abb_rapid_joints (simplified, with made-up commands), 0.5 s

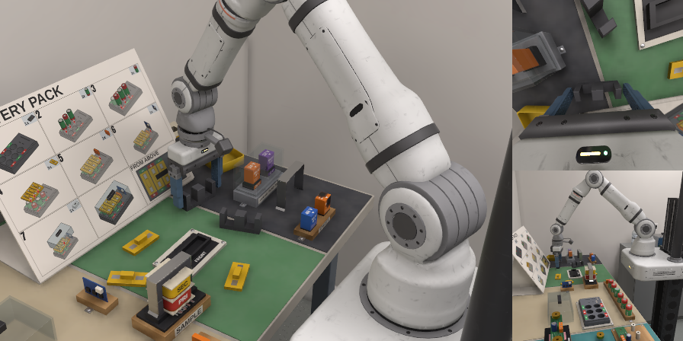R joints 13 43 104 -1 33 -5, 582 -121 27, 1 -1 -100, 13 99 -1, 95. Torso joints 555. Base. Camera -185 771 820, 48 -69 -54, -81 -58 2
MoveAbsJ [12.9,42.9,104.1,-0.5,32.5,-4.8], v10, fine, tool0;
g_MoveTo 94.6;
Set_torso [555.3];
Set_base [0.0,0.0,0.0];

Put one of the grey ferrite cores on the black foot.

MoveAbsJ [12.8,42.3,104.2,-0.5,33.0,-4.9], v10, fine, tool0;
g_MoveTo 69.4;
Set_base [0.2,0.0,0.0];
